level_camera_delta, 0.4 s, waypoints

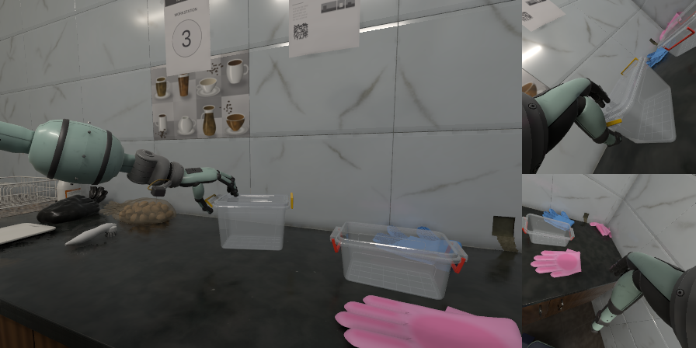R 131 -34 71, 0 100 0, 93 0 38, 96, tips 15 -12 123, 21 106 124, 4 106 125, -13 107 122. L -113 140 681, 36 80 47, -80 53 -28, 66, tips 15 -9 124, 20 -91 125, 4 -88 125, -12 -85 122. Camera 1117, 0 9 100, 100 1 0

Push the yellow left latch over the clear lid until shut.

R500500501 L501499501496500510494t500496500i501504501m500499500r500500500
